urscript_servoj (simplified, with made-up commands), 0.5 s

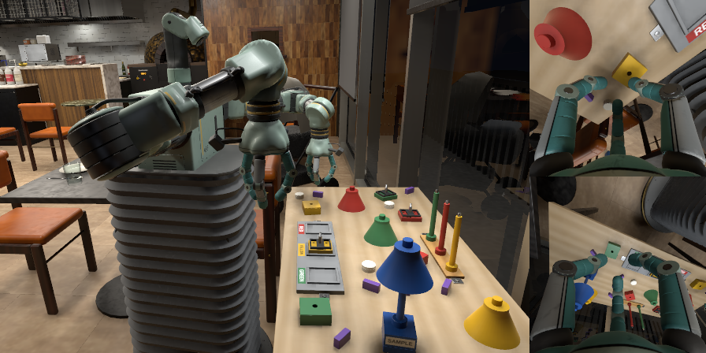R joints 117 74 -91 120 -123 137 87, 355 -381 290, 0 0 -100, 0 100 0, 36, tips 0 -26 147, 23 13 147, -23 13 147. L joints 85 51 -88 123 -129 110 -62, 413 224 120, 0 0 -100, -15 -99 0, 36, tips 0 26 146, 23 -13 147, -23 -13 147. Torso joints 332. Base. Camera 503 -1041 559, -21 92 -32, 98 21 -3
right: servoj([2.0366, 1.2872, -1.5826, 2.0877, -2.1401, 2.3990, 1.5177])
right: rq_move(190)
right: set_thumb([0.000, -0.026, 0.147])
right: set_index([0.023, 0.013, 0.147])
right: set_middle([-0.023, 0.013, 0.147])
left: servoj([1.4922, 0.8865, -1.5329, 2.1440, -2.2490, 1.9133, -1.0819])
left: rq_move(190)
left: set_thumb([0.000, 0.026, 0.146])
left: set_index([0.023, -0.013, 0.147])
left: set_middle([-0.023, -0.013, 0.147])
set_torso([0.332])
set_base([0.000, 0.000, 0.0000])

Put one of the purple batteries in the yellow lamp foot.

right: servoj([2.0358, 1.2857, -1.5833, 2.0860, -2.1410, 2.3985, 1.5171])
right: set_thumb([0.000, -0.026, 0.146])
left: servoj([1.4518, 1.1886, -1.5924, 2.0845, -2.2290, 1.7766, -1.4273])
